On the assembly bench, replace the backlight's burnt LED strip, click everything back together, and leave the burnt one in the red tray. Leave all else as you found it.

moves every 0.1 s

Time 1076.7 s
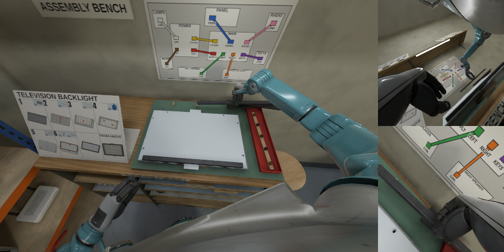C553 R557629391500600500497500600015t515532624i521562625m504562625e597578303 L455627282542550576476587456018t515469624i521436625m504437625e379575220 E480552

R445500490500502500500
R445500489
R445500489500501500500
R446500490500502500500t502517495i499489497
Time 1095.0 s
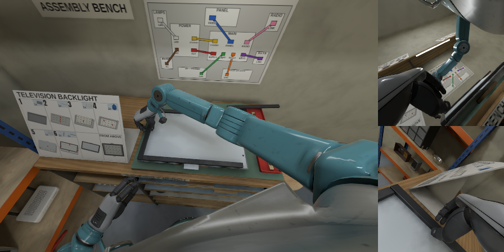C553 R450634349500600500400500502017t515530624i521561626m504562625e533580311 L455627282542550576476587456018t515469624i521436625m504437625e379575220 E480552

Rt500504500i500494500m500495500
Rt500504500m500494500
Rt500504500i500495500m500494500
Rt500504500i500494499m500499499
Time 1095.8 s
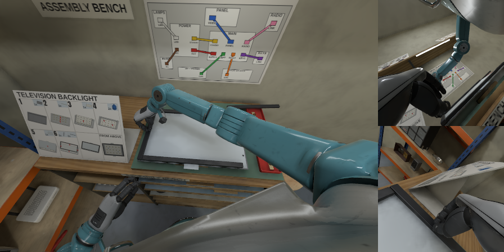C553 R450634349500600500400500502001t516538625i521551625m504558626e533580311 L455627282542550576476587456018t515469624i521436625m504437625e379575220 E480552

R500509500t500505498i500497499m500497499
R500513500t501517493i499490496m501493497
R500514500t503528486i498483492m501489495
R501514500t504534483i498480490m501488494
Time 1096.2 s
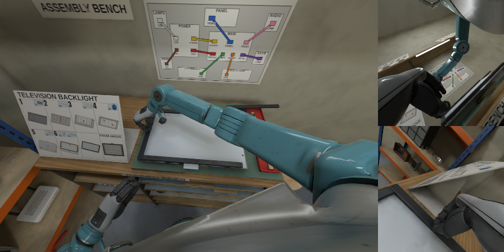C552 R450635350500600501400500502000t516538625i521548624m504557625e531580312 L455627283542550576476587456018t515469624i521436625m504437625e379575221 E480552

hold
Ri498483491
R501514500
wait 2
R501501500t503530486i499487493m500490495
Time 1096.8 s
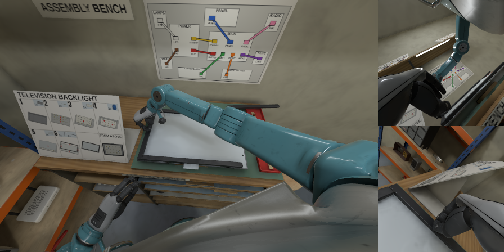C552 R450635350500600501400500502000t515539625i521546624m505557626e531580312 L455627283542550576476587456018t515469624i521436625m504437625e379575221 E480552

R503488501499501500500t501513494i500504500m500499498e511498506
R514480505500504501500t501491500i501515501m500508499e524499509
R529479508500508501500t502479502i501517501m500515502
R542489512500512501500t501481503i500513501m500513502
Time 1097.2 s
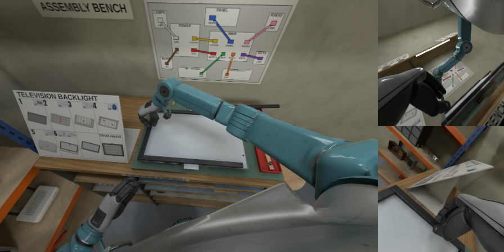C553 R456628352500600501400500509011t515535623i521559625m504563625e541580314 L455626282542550576476587456018t515469624i521436625m504437625e379575220 E480552

R549497516499515500500t500489501i500510500
R552500517499516500500
R553500517500516500500
R553501517500516500500
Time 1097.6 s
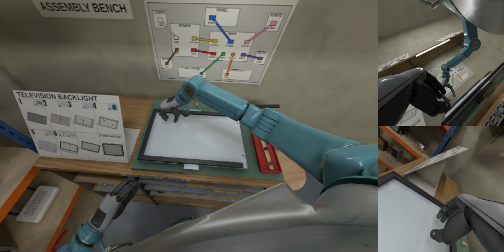C553 R480628360500600500406500533029t515525624i521569625m504570626e560583314 L455626282542550576476587456018t515469624i521436625m504437625e379575220 E480552

R552501517500516500500
R552501518500516500500
R553501517499516500500
R553500517499516499500
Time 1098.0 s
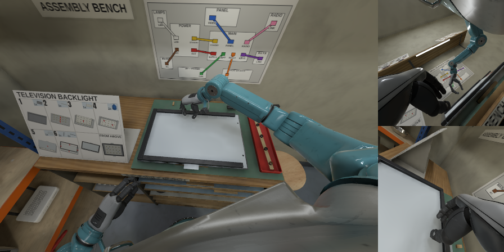C553 R502628367500600500416500555030t515525624i521569625m504570626e577584310 L455626282542550576476587456018t515469624i521436625m504437625e379575220 E480552

R553500517500516499500
R553501517500516500500
R553501517500516500500
R553500517500516500500
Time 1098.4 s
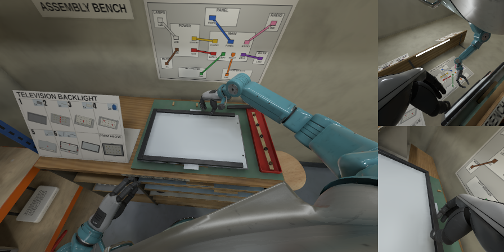C553 R524628375500600500431500573030t515525624i521569625m504570626e590581306 L455626282542550576476587456018t515469624i521436625m504437625e379575220 E480552

R553500517500516500500
R553501517500516500500e522489492
R553501518500516499500
R553500518500516499500
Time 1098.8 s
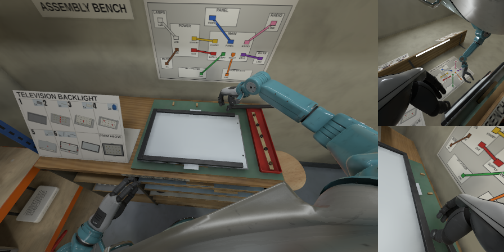C553 R547628383500600500450500587030t515525624i521569625m504570626e599577303 L455626282542550576476587456018t515469624i521436625m504437625e379575220 E480552

R552500517500516500500
R553500517500516500500
R553500517500516500500
R553500517500517499500
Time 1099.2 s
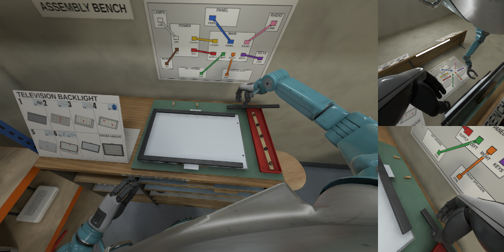C553 R569628390499600499472500596030t515525624i521569625m504570626e604574301 L455626282542550576476587456018t515469624i521436625m504437625e379575220 E480552

R551501516500516499500
R546503515501515500500
R538507512501513500500
R524515508500508499500
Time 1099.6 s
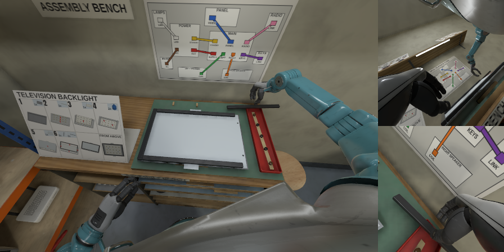C553 R587630396499600500492500600030t515525624i521569625m504570626e604573301 L455626282542550576476587456018t515469624i521436625m504437625e379575220 E480552

R512520504
R504515502
hold
hold
hold
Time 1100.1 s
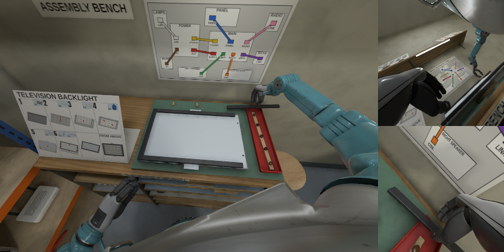C553 R588635397500600500493500600030t515525624i521569625m504570626e601575303 L455626282542550576476587456018t515469624i521436625m504437625e379575220 E480552

hold
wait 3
R499505500
R499511500501499500500
R499514500
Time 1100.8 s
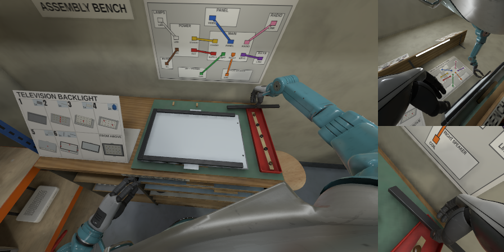C553 R588637397500600500492500600030t515525624i521569625m504570626e601575303 L455627282542550576476587456018t515469624i521436625m504437625e379575220 E480552

R500513500
R500508500
hold
hold
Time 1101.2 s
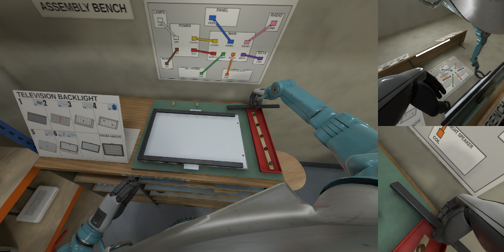C553 R588641397500600501492499600030t515525624i521569625m504570626e599577303 L455627282542550576476587456018t515469624i521436625m504437625e379575220 E480552

hold
Rt500506500i500496500m500494500
hold
Rt500506500i500496500m500494500
Rt500505500i500496500m500495500
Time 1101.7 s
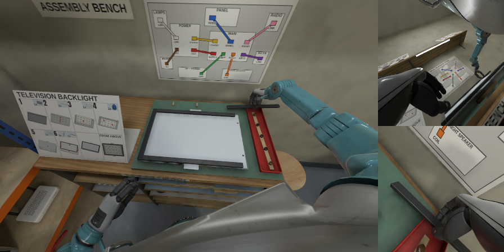C553 R588641397500600501492499600019t515530625i521565625m505564626e599577303 L455627282542550576476587456018t515469624i521436625m504437625e379575220 E480552

Ri500496500
Rt500501499i500501500m500499499
Rt501512496i500494498m500496498
Rt502521492i499488496m500493496
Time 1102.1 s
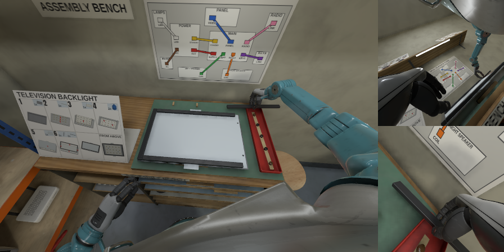C553 R588641397500600501492499600016t515532624i521563625m504563626e599577303 L455627282542550576476587456018t515469624i521436625m504437625e379575220 E480552

R500494500t503524491i499485495m500491496
R500484500t503525490i499484494m500490496
R500476499
R500472499
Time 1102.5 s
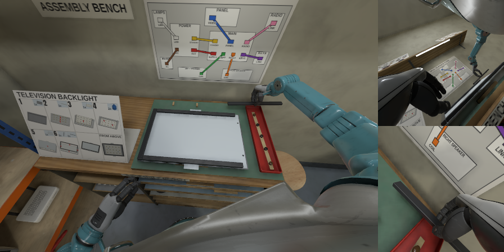C553 R588634397500600501492499600014t515533624i521563625m504562625e602575302 L455627282542550576476587456018t515469624i521436625m504437625e379575220 E480552

R497476495499496500500
R494486489500491500500t502523491
R491495482500486500500t502522492i500486495m500491497
R488498478500483500500t502521492e517491487
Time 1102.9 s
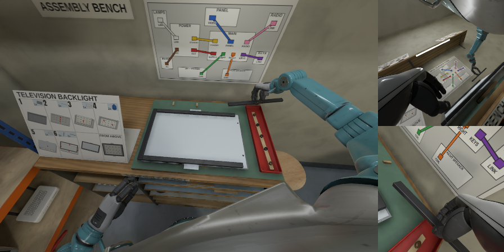C553 R586628392500600501480499598014t515533624i521563625m504562625e607572299 L455627282542550576476587456018t515469624i521436625m504437625e379575220 E480552

R487499477500482501500t502520493i500487496m501492497
R487500477499481501500t501519493i499488496
R487500477499481500500t501518494i499489496
R488500477500482500500t501517494m500493497
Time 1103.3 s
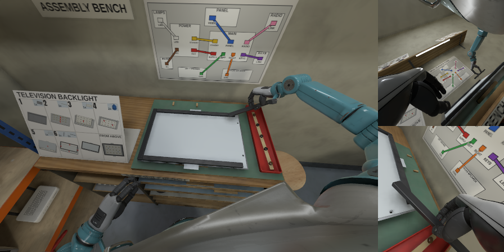C553 R580628381500600500452500588014t515533624i521563625m505562626e613568294 L455627282542550576476587456018t515469624i521436625m504437625e379575220 E480552

R488500476500482500500
R487500476500482501500i500490497
R487500477499481501500
R487500477499481500500t501519494i500489497
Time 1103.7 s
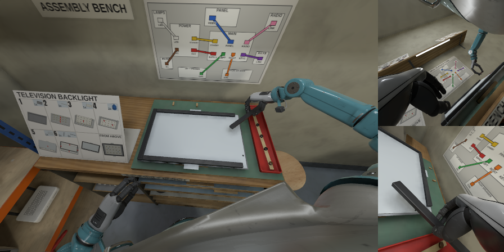C553 R575628371500600501430500572015t515533624i521563625m504562626e617565290 L455627282542550576476587456018t515469624i521436625m504437625e379575220 E480552

R488500477500482500500
R487500476500482500500
R487500476499482500500
R487500477499482500500t501516494i499490496
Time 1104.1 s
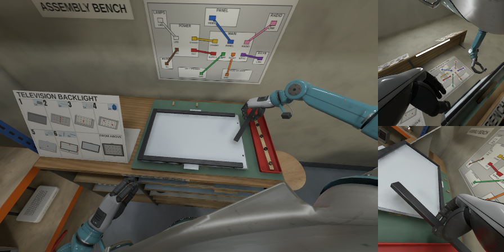C553 R570628361500600501414500551015t515533624i522563625m504562626e619563288 L455627282542550576476587456018t515469624i521436625m504437625e379575220 E480552

R488500477500482501500t501515495
R488500476500482500500i499491497m500493497
R487500476499482500500t501516495
R487500477499481500500t501518494i499490497m500493497
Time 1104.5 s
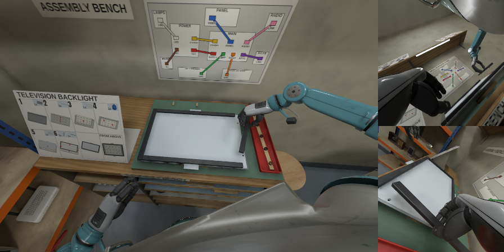C553 R565628352500600501405500530015t515533624i521563625m504562625e620562287 L455627282542550576476587456018t515469624i521436625m504437625e379575220 E480552

R488500478500481500500
R489500479500482500500i500489496
R491504483499486500500
R494511489499493500500
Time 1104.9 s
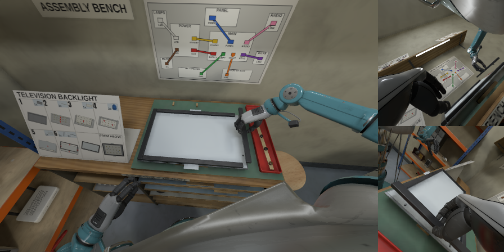C553 R560629343500600500400500504015t515533624i521562625m504562625e620563287 L455627282542550576476587456018t515469624i521436625m504437625e379575220 E480552

R497514495500497500500
R499512498500499500500
R500507500
hold
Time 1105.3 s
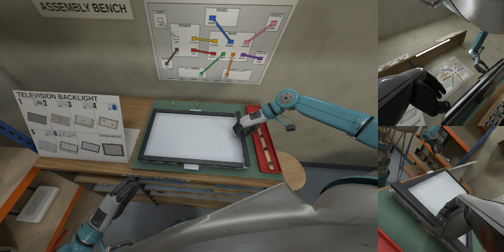C553 R560634342500600500400500503015t515533624i521562625m504562625e619566286 L455627282542550576476587456018t515469624i521436625m504437625e379575220 E480552

hold
R500500500
hold
R500500500500500501500
R501501499500500503500
R503502499501501505500
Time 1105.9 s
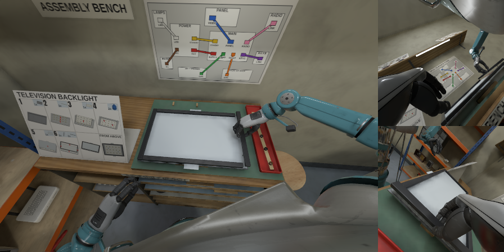C553 R560634342498600500400498503015t515533624i521562625m504562625e619567286 L455627282542550576476587456018t515469624i521436625m504437625e379575220 E480552

R503504499501501504500
R502504499500500503500e501499499
R499503500
R497501501
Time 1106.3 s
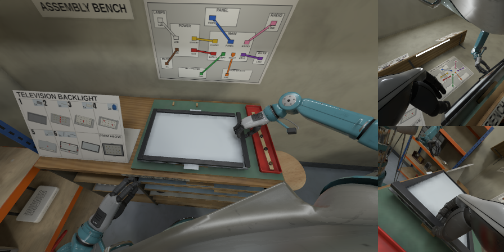C553 R560635342493600501400493503015t515533624i521562625m504562625e620566285 L455627282542550576476587456018t515469624i521436625m504437625e379575220 E480552

R496501500
R496501500
R497502500
R499503500
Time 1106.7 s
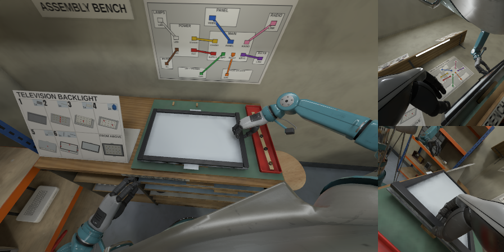C553 R559636342494600501400494503015t515532624i521562625m504562625e619568286 L455627282542550576476587456018t515469624i521436625m504437625e379575220 E480552

R500504500
R501504500
hold
hold
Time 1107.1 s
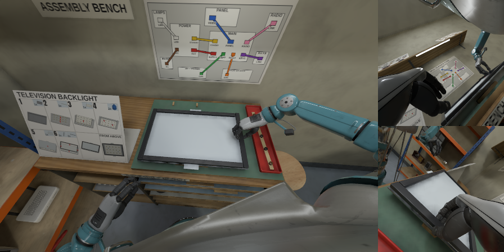C553 R559637342493600501400493503015t515532624i521562625m504562625e619568285 L455627282542550576476587456018t515469624i521436625m504437625e379575220 E480552

hold
R500501500t501510497i499495498m500496498
Rt500499500i500499500m500499500
Ri500501500m500501500
Rt500499500i500502500m500502500
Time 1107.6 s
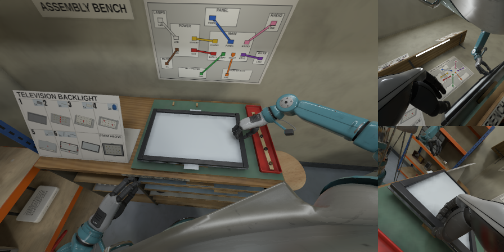C553 R559637342493600501400493503017t514531624i521563625m504563626e619568285 L455627282542550576476587456018t515469624i521436625m504437625e379575220 E480552

R500500500t500499500i500502500m500503500
Rt500497500i500503500m500503500
Rt500497500
Rt500497500i500501500m500502500
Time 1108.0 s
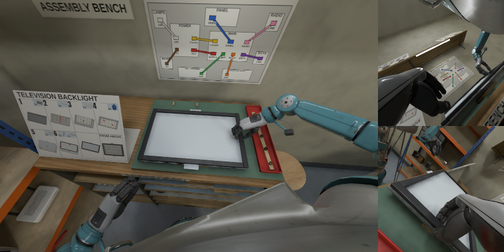C553 R559637342493600501400493503023t514528624i521566625m504566625e619568285 L455627282542550576476587456018t515469624i521436625m504437625e379575220 E480552

hold
Rt501499500
R500498500500500499500i500500501
R499494501500500497500i500501501
R498492501500500496500
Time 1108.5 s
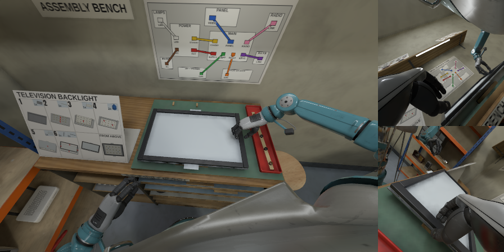C553 R559636342495600501400495503025t515527624i521567626m504567626e619568286 L455627282542550576476587456018t515469624i521436625m504437625e379575220 E480552

R498492501499500496500
R499495500499500497500
R500497500
R500499500500500499500
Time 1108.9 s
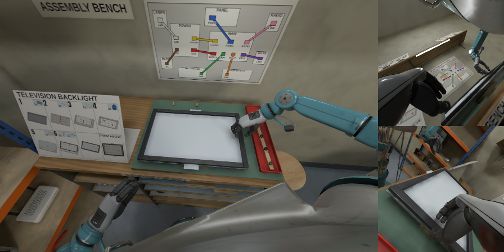C553 R559634342500600500400500503025t515527624i521567626m504567626e619566287 L455627282542550576476587456018t515469624i521436625m504437625e379575220 E480552

R500500500
hold
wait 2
Rt500504500i500494500m500494500
hold
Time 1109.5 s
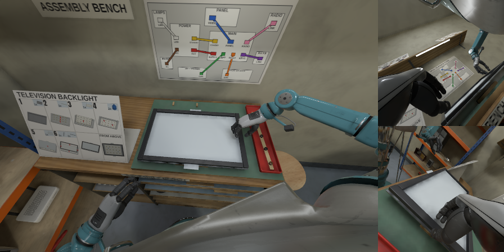C553 R559634342500600500400500503024t515527624i521566626m504566626e619566287 L455627282542550576476587456018t515469624i521436625m504437625e379575220 E480552

Rt500504500i500493499
Rt500504500i500493499m500494499
Ri500494500m500494500
Rt500504500
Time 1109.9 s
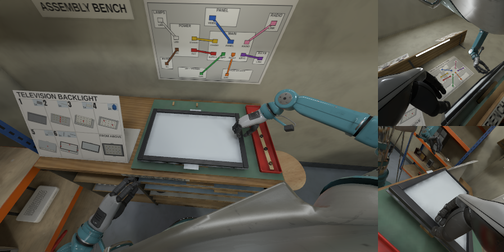C553 R559634342500600500400500503012t515532624i521558625m504559625e619566287 L455627282542550576476587456018t515469624i521436625m504437625e379575220 E480552

Rt500504500i500495500m500495500
Rt500504500i500494500m500494500
Rt500504500
Rt500504500
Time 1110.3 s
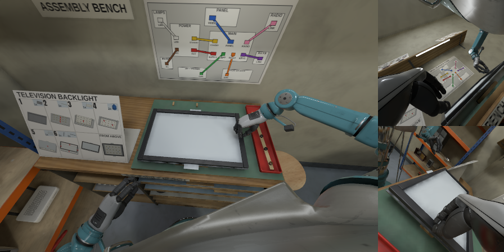C553 R559634342500600500400500503000t515537624i521552626m504552626e619566287 L455627282542550576476587456018t515469624i521436625m504437625e379575220 E480552

R500502500t500504500
R500506500t500505500
R500510500t500501499i500498499
R500513500t501510496i499493497m500497498
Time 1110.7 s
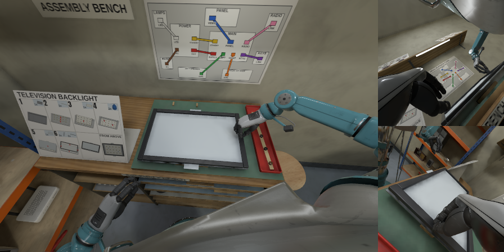C552 R559635343500600501400500503000t515539625i521550626m504550625e618567287 L455627283542550576476587456018t515469624i521436625m504437625e379575221 E480552

R501514500t502522490i498486493m501493496
R501514500t504534483i498480489m501490494
R500514500t504533484
Rt504529487i500482492m500494498
